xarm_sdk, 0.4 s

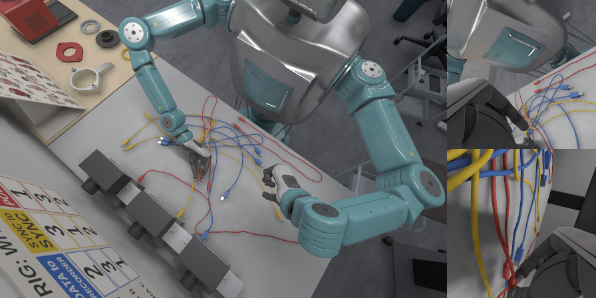R 542 2 37, 70 46 -55, -55 84 -1, 0, tips 12 36 124, 17 57 126, 7 45 62. L 486 208 253, 18 -25 -95, 81 58 0, 12, tips 15 -28 124, 15 -66 126, 6 -43 74. Base. Camera 659 174 809, -31 -20 -93, -62 78 4
right.set_servo_cartesian([541.7, 2.2, 37.4, -179.3, 56.9, -146.1])
right.set_gripper_position(0)
right.move_thumb(12.3, 36.4, 124.3)
right.move_index(17.2, 57.5, 126.3)
right.move_middle(6.5, 45.1, 62.5)
left.set_servo_cartesian([486.0, 207.7, 253.1, 179.9, 17.9, 125.5])
left.set_gripper_position(105)
left.move_thumb(15.5, -27.7, 124.3)
left.move_index(15.1, -65.9, 125.5)
left.move_middle(6.3, -43.2, 74.0)
base.move(0.0, 0.0, 0.0)

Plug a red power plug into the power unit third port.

right.set_servo_cartesian([542.4, -2.5, 45.8, -179.4, 56.8, -146.9])
right.move_thumb(16.8, 49.4, 120.1)
right.move_index(18.4, 43.4, 121.3)
right.move_middle(6.5, 44.9, 62.9)
left.set_servo_cartesian([486.0, 207.7, 252.9, 179.9, 17.9, 125.5])
left.set_gripper_position(106)
left.move_thumb(15.6, -27.5, 124.1)
left.move_index(14.9, -66.1, 125.3)
left.move_middle(6.7, -44.1, 73.7)
base.move(0.2, 0.0, 0.0)
